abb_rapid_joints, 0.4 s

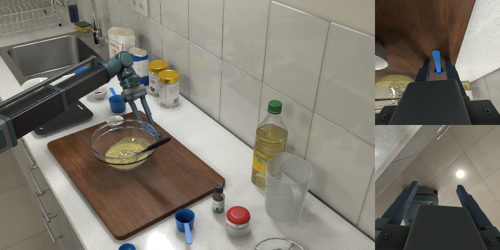R joints 2 119 164 0 -90 0, 732 -198 887, 0 0 -100, -3 -100 0, 80. L joints 69 175 175 38 -104 73, 429 767 943, 48 -44 -76, 68 73 0, 28. Torso joints 636. Camera 835 -404 1748, -18 82 -55, 98 21 -1
T_ROB_R: MoveAbsJ [2.4,119.2,163.7,-0.1,-90.2,-0.4], vmax, fine, tool0;
T_ROB_R: g_MoveTo 80.0;
T_ROB_L: MoveAbsJ [69.3,174.7,174.7,38.2,-103.9,72.7], vmax, fine, tool0;
T_ROB_L: g_MoveTo 27.9;
Set_torso [635.7];

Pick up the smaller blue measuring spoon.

T_ROB_L: MoveAbsJ [69.2,174.9,174.9,38.2,-104.0,72.7], vmax, fine, tool0;
T_ROB_L: g_MoveTo 0.0;
